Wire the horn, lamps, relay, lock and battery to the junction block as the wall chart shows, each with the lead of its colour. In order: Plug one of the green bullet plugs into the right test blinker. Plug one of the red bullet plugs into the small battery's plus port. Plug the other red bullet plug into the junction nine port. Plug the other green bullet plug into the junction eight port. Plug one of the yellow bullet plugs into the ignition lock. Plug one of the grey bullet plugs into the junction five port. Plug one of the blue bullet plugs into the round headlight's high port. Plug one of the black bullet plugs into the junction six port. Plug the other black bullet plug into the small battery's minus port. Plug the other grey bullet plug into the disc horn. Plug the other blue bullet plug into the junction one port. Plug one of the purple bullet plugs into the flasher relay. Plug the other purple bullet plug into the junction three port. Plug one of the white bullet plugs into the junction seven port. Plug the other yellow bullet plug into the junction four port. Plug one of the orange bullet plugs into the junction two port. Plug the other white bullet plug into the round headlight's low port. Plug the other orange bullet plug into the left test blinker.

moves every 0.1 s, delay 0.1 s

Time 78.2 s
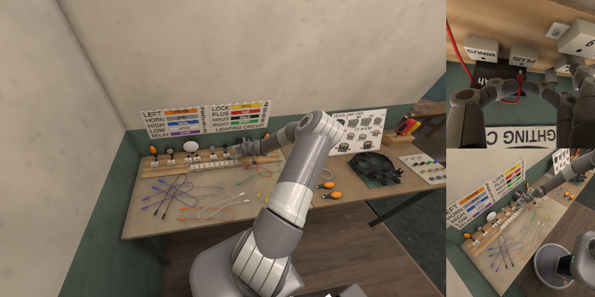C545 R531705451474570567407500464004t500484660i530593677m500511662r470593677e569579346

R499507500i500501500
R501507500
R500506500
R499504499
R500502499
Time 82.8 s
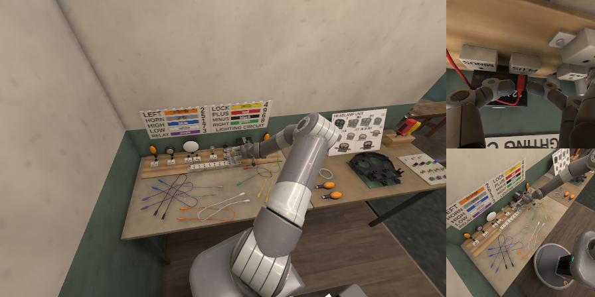C545 R532709452475570567406500465017t500479657i530617664m500519660r470624657e569583348

R497502497486497494500t500501501i500518482
R497500497486497494500i500517482
R499497502487499494500i500502498
R499498504487499495500i500494506
R498499504487500495500i500493507
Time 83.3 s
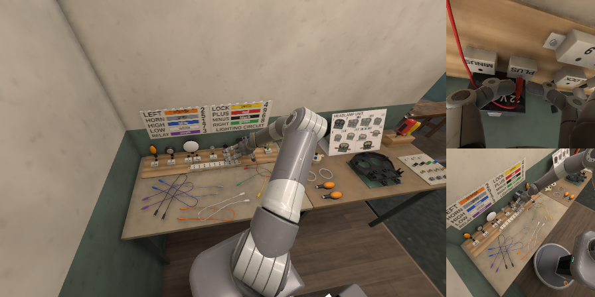C545 R531710452481585548407500464016t500479658i530632649m500519660r470624657e560580352

R498498502489500495500i500494506
Ri500497503
hold
R500500500
Rt500505500m500495500
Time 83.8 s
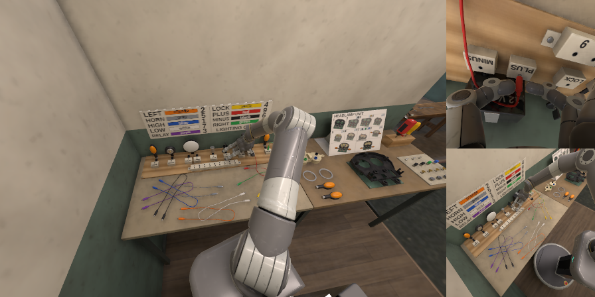C545 R531710452486593535407500463016t500479658i530625656m500519660r470624657e554581355

hold
Rt500500499m500495500
Rt500498500m500495500
Rt500501499m500498499
Rt500507497i500495504m500492495r500495504
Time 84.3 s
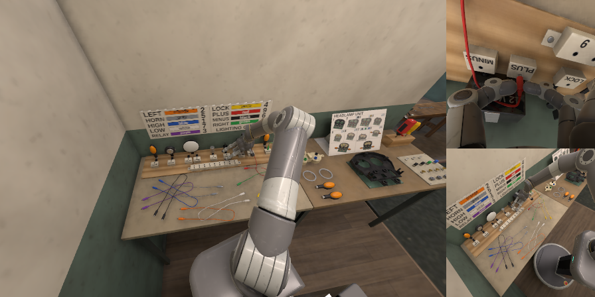C545 R531710453486593535407500463009t500481658i530625657m500514660r470624657e554581355

Rt500509496i500493506m500489494r500493506
Rt500509496i500493506m500489494r500493506
R500500500i500492506m500489494r500492506
R500501500t500508496i500492506m500488494r500492506
R500503500t500508496i500492506m500487493r500492506
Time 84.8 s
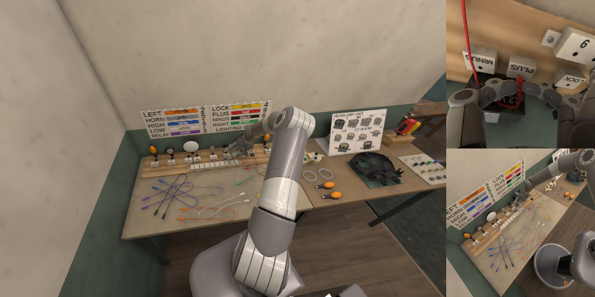C545 R531710453486593535407500463005t500484657i530617663m500512659r470617663e554581355

R500505500t500509495i500492505m500486492r500492505
R500507500t500511494i500492505m500483490r500492505
R500509500t500512494i500492505m500481489r500493504
R500511499t500514492i500492505m500479487r500492504
R500513499t500515491m500477485
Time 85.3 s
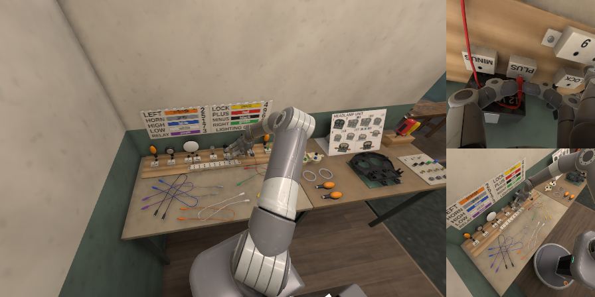C545 R531710453486592536407500463005t500484657i530611667m500512659r470605671e555582356

R500514499r500494503
Rr500494502
R500512499
R500507499
R500504498
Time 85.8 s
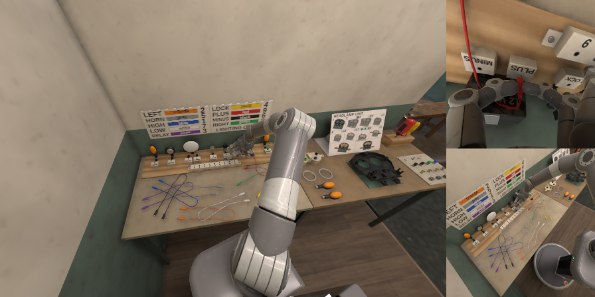C545 R531711454485592535407498463005t500484657i530611667m500513659r470595676e556583356

Ri500492505
hold
hold
R500506499
R500508499
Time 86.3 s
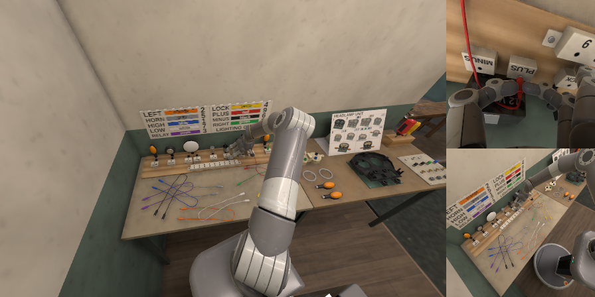C545 R531711453486592536407500463005t500484657i530600675m500512659r470594676e554582356

R500510499
R500512499
hold
R500512498
hold
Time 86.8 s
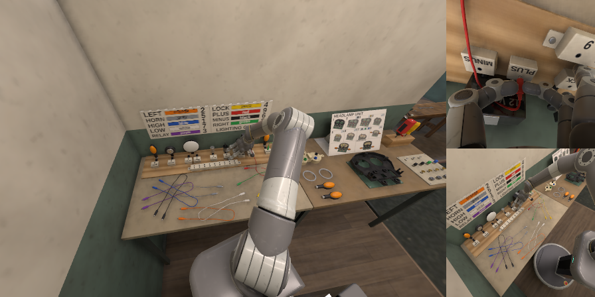C545 R531712453486592536407501463005t500484657i530599675m500513659r470594676e554582356

hold
hold
R500507499
R500505499
R500503499
R500502499t500515492i500502499r500501500
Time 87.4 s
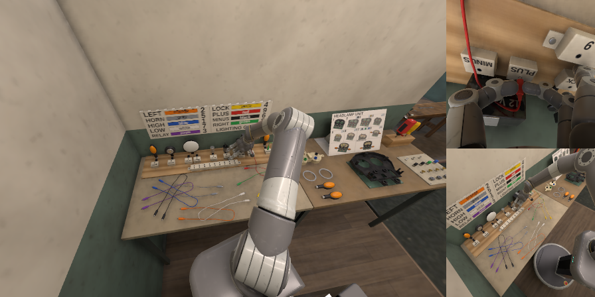C545 R531712453486592536407500463005t500484657i530599675m500513659r470594676e554582356

Rt500510494i500503498m500483490r500508497
R500502499t500502499i500515491m500496497r500521489
Rt500496501i500522485m500505501r500521487
Rt500495501i500525482m500506501r500522484
Rt500494501i500522483m500507501
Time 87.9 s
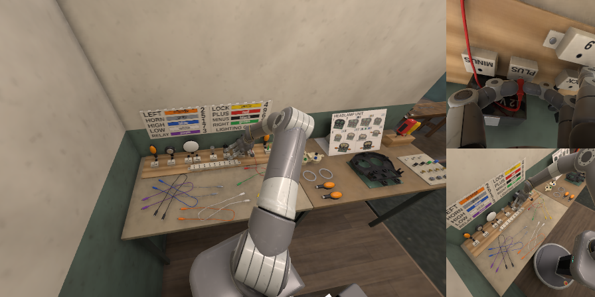C545 R531712453487592536407501464008t500483657i530607670m500515659r470614666e554582356

Rt500495501i500520483m500505501
Rm500501500
R496499496498499500500i500519484
R498496496495498499500i500516486
R500493498492498497500t500501500i500509491m500499500
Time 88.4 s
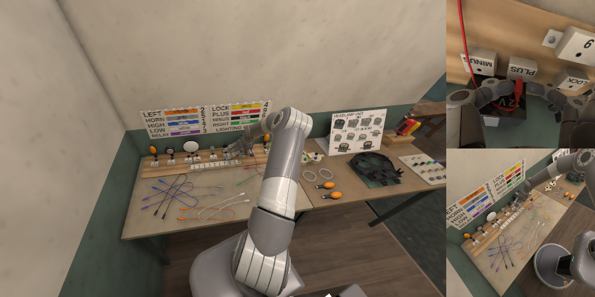C545 R531712453487593534407500465019t500478658i530627654m500519660r470624657e553582356

R501491500490500496500i500497503
R500491500489500496500
R500491500490500496500t500501500i500497503
R500491500491500496500i500499501
R500494501494500498500
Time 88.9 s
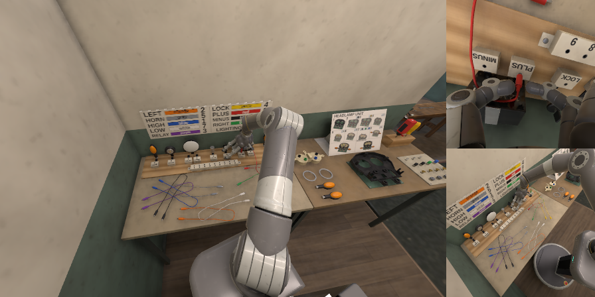C545 R531707452494598517407500464017t500479658i530625657m500519660r470624657e547583359

R499498501
Ri500500499
hold
Ri500501499
Ri500503497
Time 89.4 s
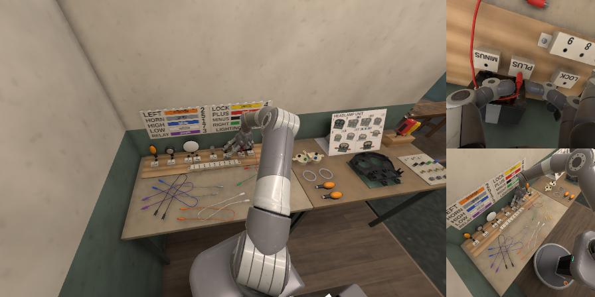C545 R531706452495599514407500464017t500479658i530621660m500519660r470624657e545585360

Rt500504500m500496500
Rt500505500i500503497m500495500
Rm500495500
Rt500504500m500495500
Rt500504500m500495500
Rt500504500m500495500
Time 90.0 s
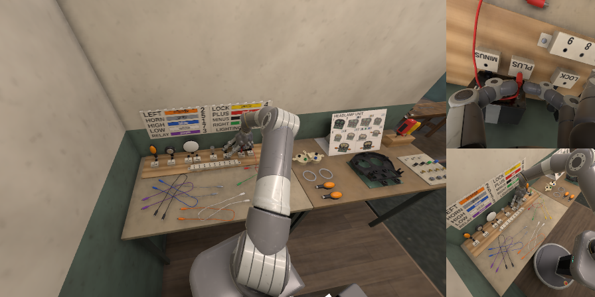C545 R531706452495599514407500464007t500483658i530621660m500513660r470624657e545585360

Rt500504500m500495500
Rt500504500m500495500
Rt500500499m500499499
R500501500t500507496i500502499m500489494r500497503
Rt500513492i500498502m500480487r500494505
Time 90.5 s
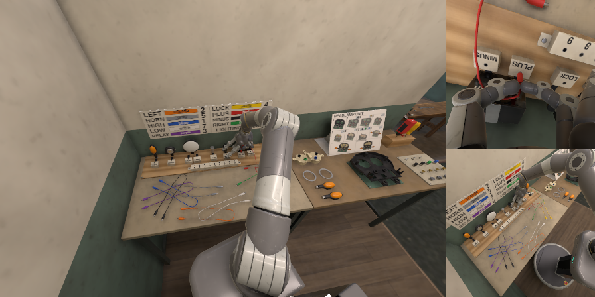C545 R531706452495599514407500464000t500486659i530621660m500509661r470624657e545585360

Rt500517489i500494505m500474482r500493506
R500501500i500492506r500492506
R500503500i500492506r500492506
R500504500i500493505r500492506
R500506500i500492505r500492505
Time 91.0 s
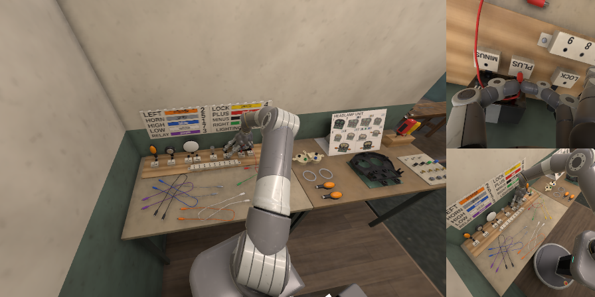C545 R531706452495599514407500464000t500487659i530614666m500509661r470615664e545585360

R500508500i500492505r500492505
R500510499i500493504r500492505
R500511498i500494504r500492505
R500513498i500495503r500492504
R500515498i500496502r500493504
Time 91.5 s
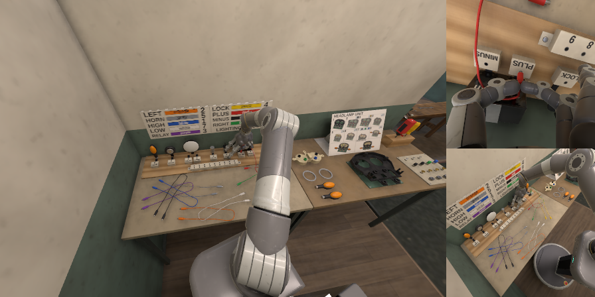C545 R531706453495599515407500464000t500487659i530604672m500510661r470603672e545585361

R499516498i500499500r500494503
R499516497i500499500
Ri500498501
R499516497
Ri500497501r500499500
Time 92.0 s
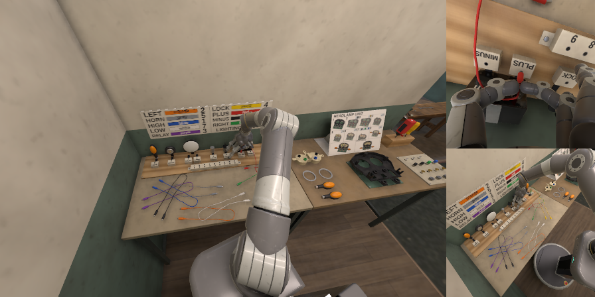C545 R531706454495599515407501464000t500486658i530599675m500509660r470595676e545586361

hold
hold
R499516495i500498501
R499516494
R500516494
R500516493
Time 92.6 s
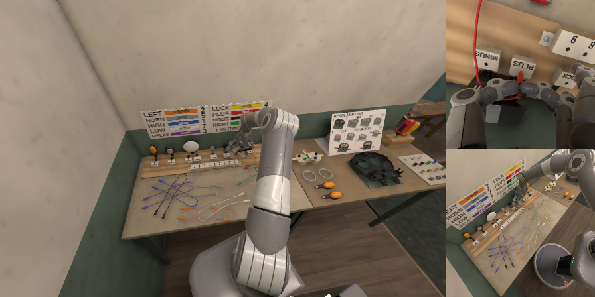C545 R531706454495599515407501464000t500486658i530595676m500509659r470594676e545585361

R499516493
R499515494
R499513495498500500500
hold
R499511496
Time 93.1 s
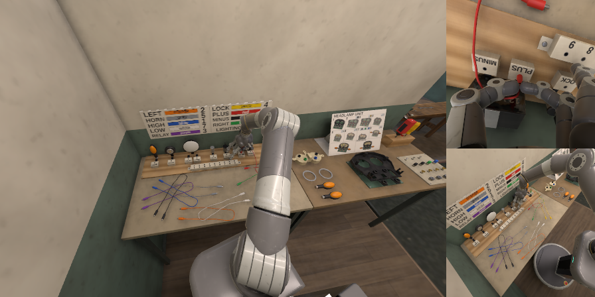C545 R531708452495599515407501464000t500486658i530595676m500509660r470594676e546585360

hold
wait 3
R500507498
R500503499
Rt500512492i500508496m500483488r500508496
R500503499t500502497i500517491m500498496r500520489
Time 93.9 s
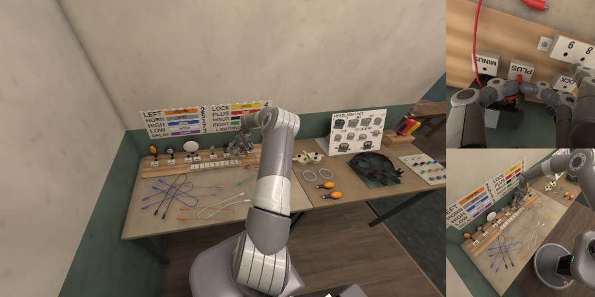C545 R531707451495599514407500464000t500486659i530595676m500509660r470594676e546584360

Rt500494499i500528482m500508500r500519489
Rt500493499m500510500r500520487
Rt500492501i500512491m500511502r500514489
Rt500493501i500505495m500505501r500510492
hold
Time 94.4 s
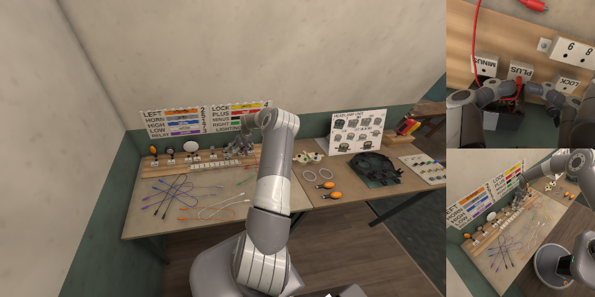C545 R531708451495599513407500464016t500480658i530623659m500519660r470622660e546585360

Ri500503497r500505496
R501497497i500503497r500503497
R503493493i500503497
R505486486501502500500t500500501i500503497
R507482480503504501500t500502500i500503497
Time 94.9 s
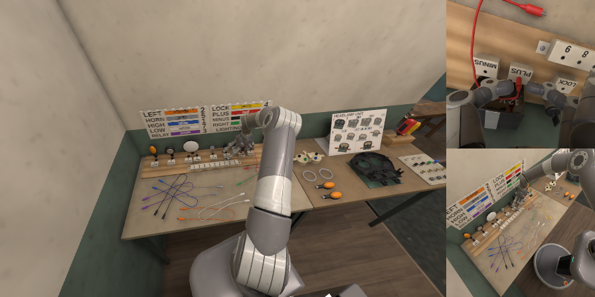C545 R532706448495599513407500464019t500476658i530619662m500519660r470625657e546583359

R508489476508510503500i500503497
R507500474513515506500
R504508475515517508500t500502500i500506494
R503511478515517509500
R503513481514515509500
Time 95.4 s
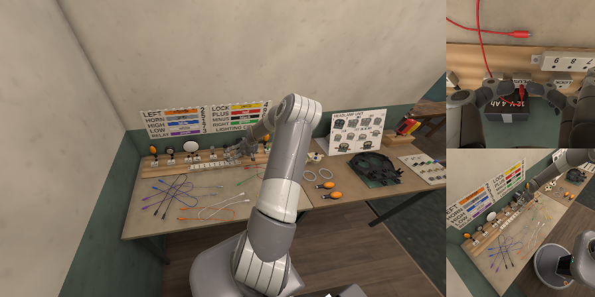C545 R535704436492593535401496488017t500479658i530618663m500519660r470625657e550566348

R503515484513513509500
R502516488510510508500
R501515493506506505500
R501510497e497506505
R500504499e496502503
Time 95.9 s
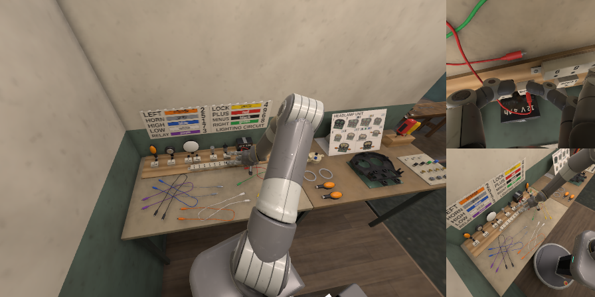C545 R536712429489584553402483506016t500479658i530619662m500519660r470625657e551566347

R499501500500500500500e498500501
Re500500501
hold
R500500500
R500503498t500504500m500495500
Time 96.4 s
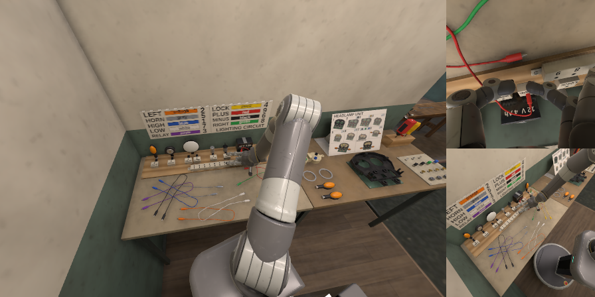C545 R536713430489584553402483506016t500479658i530619662m500519660r470625657e550567348

R501509496500499500500
R501514495t500504500m500495500
R501514496t500500499m500499500
R500511497501500500500t500503498i500504496m500493497r500497503
R500508499t500502500i500506495m500498500r500500501
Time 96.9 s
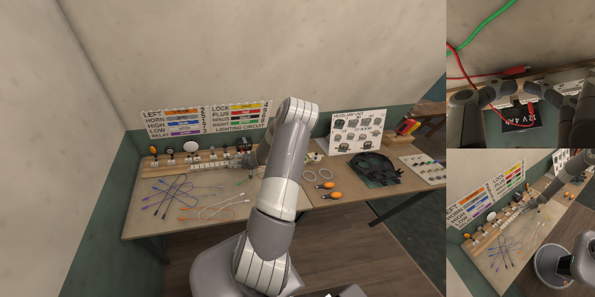C545 R537718428488584553402483505008t500483658i530619662m500514660r470625657e551570350

R500506499t500503499i500505496m500493497r500497502
R501504498t500501501i500506495m500502501r500501499
R501504495r500502498
R500506494r500503497
R500506494r500504496
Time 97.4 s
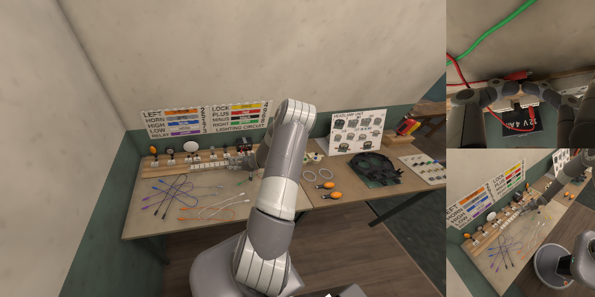C545 R537721427488583554402483505002t500486657i530624658m500512659r470622660e551572351

R501504495t500499501r500504496
R501502494
R501502491
R502502488t500499502
R503502483
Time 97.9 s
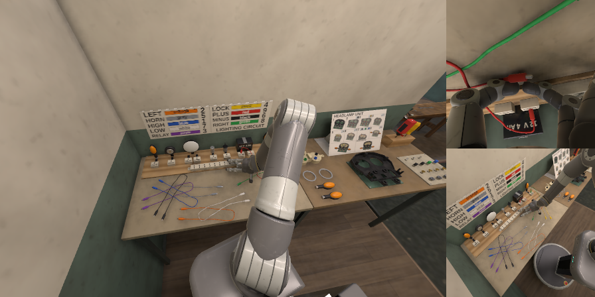C545 R537722423488583554402483505003t500486657i530624658m500513660r470621660e551572351

R503502480t500498502
R504502479
R503500484t500490502m500506501
R501497494t500489502
R499491504t500489501m500505500
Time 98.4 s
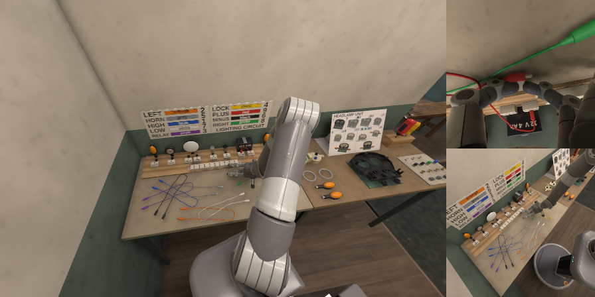C545 R539721414488583554402483505009t500483658i530624658m500515660r470621660e551569349

R498483509t500492500
R499478511t500500499
R499479511t500503499
R499485509t500504499
R499494504
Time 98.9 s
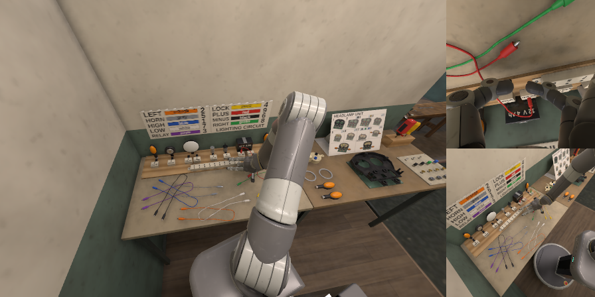C545 R538712419488583554402483505018t500477658i530624658m500518660r470621660e551563345

hold
Rt500501500
hold
R500497500498501502500
R501490499495501505500
R503489499491502507500
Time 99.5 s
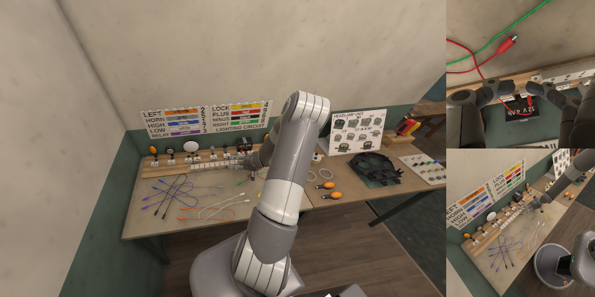C545 R538710420487584552402481506016t500479658i530624658m500518660r470621660e552562343

R506493499488503509500
R506497499487504510500e550519482
R507497499486504511500e540520486
R505498497484504512500e534523491
R506500497481506514500e529528498
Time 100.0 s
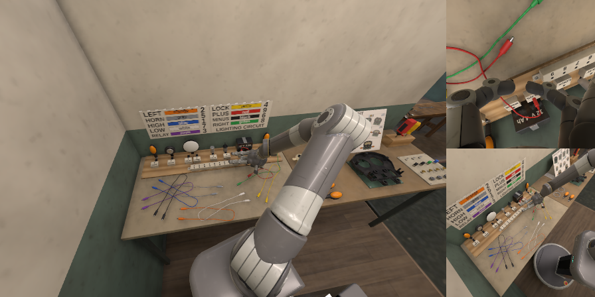C545 R541707418475591532407467519016t500479658i530624658m500518660r470621660e574567335

R508502497478507515500
R508503498476506515500
R508503497475506514500
R508503497474507513500
R508504497474506512500
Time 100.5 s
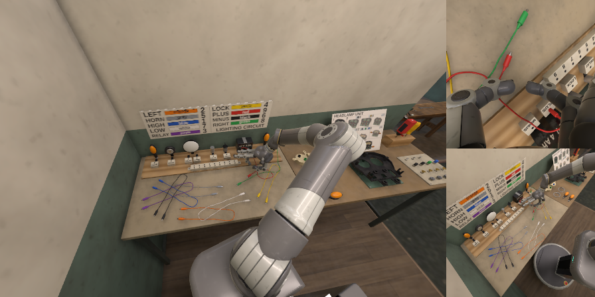C545 R544708416452588498422459547016t500479658i530624658m500518660r470621660e583584338

R507505497475505510500
R507505496476505509500
R505506496477504508500
R504508495478503507500
R502510495481502506500
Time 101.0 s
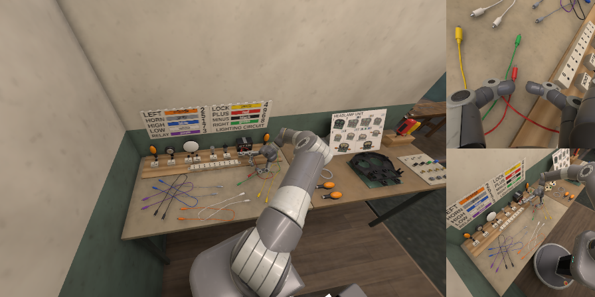C545 R548709413436569468434472570016t500479658i530624658m500518660r470621660e578608351

R499511495487501504500
R497510496492501502500
R497505497496500501500
R499502499
hold
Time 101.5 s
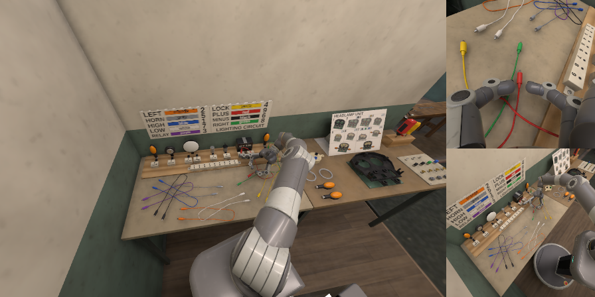C545 R548713411431559458437481576016t500479658i530624658m500518660r470621660e572625356

hold
R494504497
R490509495500501499500
R489513495
R490514495
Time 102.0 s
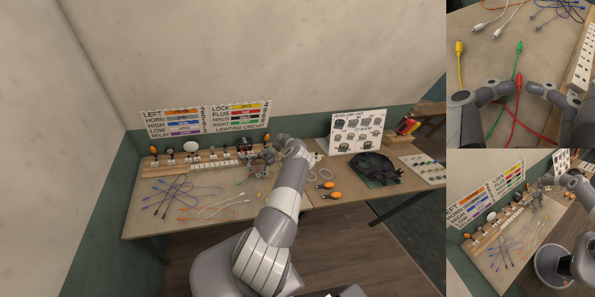C545 R545716410431559458438482576016t500479658i530624658m500518660r470621660e572625356

R493513496
R497509498r500506495
R499508499
R499508500498500499500t500504500m500496500r500501499
R500507500t500505500m500495500r500498502
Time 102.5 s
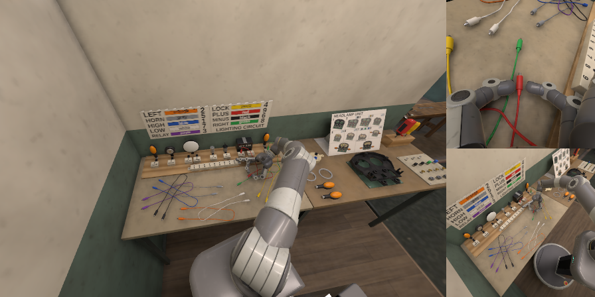C545 R542720409431559459438480576016t500479658i530624658m500518660r470628654e573626356

hold
Rt500504500m500495500
Rt500504500m500495500
Rt500504500m500495500
Rt500504500m500495500
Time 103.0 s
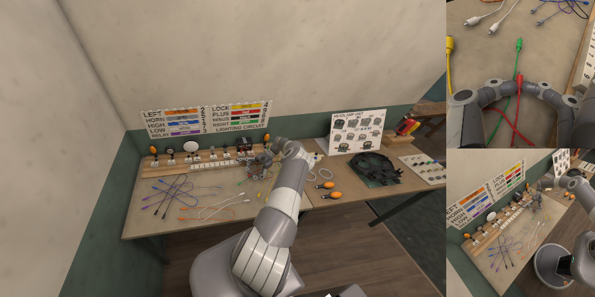C545 R543721409431560459438481576005t500483658i530624658m500511660r470629653e572626357

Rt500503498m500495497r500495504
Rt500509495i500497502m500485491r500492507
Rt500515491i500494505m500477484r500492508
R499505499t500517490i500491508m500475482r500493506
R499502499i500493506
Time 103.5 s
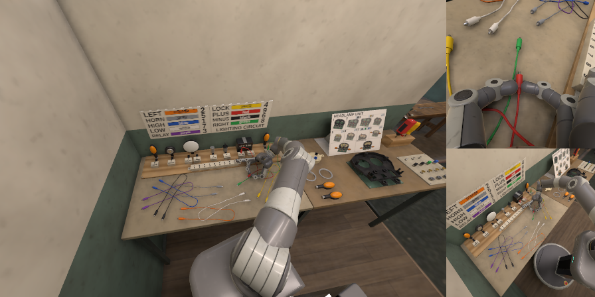C545 R543721409431560459438481576004t500483658i530617664m500511661r470628654e572626357

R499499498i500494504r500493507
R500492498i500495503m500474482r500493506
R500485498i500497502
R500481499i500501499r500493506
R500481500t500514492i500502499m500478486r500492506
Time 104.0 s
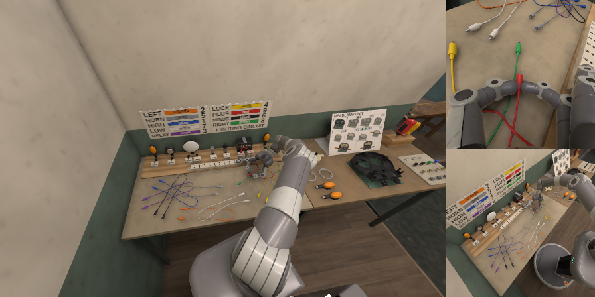C545 R542716409431559458438482576004t500483659i530605672m500511661r470621660e573623356

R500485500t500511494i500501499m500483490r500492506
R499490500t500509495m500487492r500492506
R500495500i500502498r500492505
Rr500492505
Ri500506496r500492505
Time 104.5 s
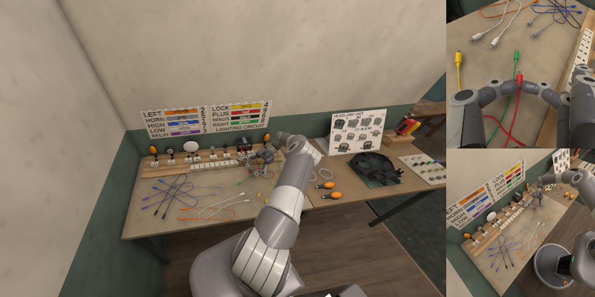C545 R542710408431559458438482576004t500483659i530601675m500511661r470609668e574617355

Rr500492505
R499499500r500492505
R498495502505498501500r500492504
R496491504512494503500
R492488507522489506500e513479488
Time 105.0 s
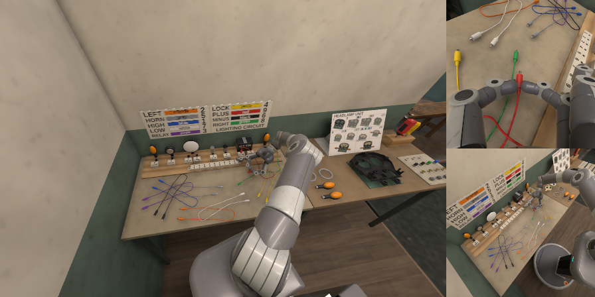C545 R542709409431561460436477574004t500483659i530602674m500511661r470598675e574616355

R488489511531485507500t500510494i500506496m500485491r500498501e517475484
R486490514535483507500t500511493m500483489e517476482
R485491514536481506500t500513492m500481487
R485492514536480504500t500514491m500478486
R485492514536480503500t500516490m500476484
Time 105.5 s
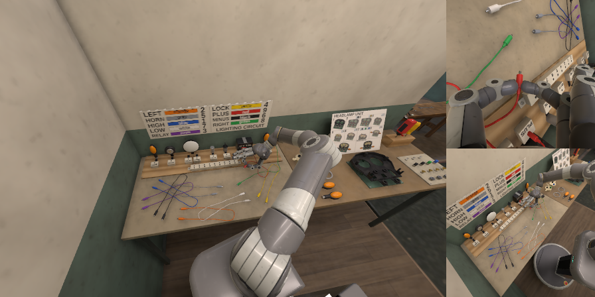C545 R535704416434572478425437522004t500483659i530603674m500511661r470595676e582604347

R486493514535480501500t500517489m500474482
R486493514535479499500
R485493514535478498500
R485493514535478497500
R485493514534478495500
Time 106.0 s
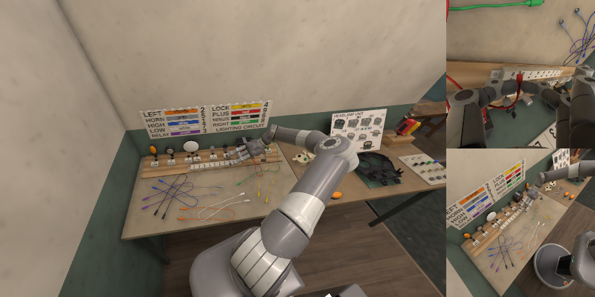C545 R526700425438579503432448448004t500483659i530603674m500510661r470595676e589598339

R486495513533479493500t500518488m500473481
R487499511529481493500
R489504509524484493500
R494509506517489495500
R497510503509494497500
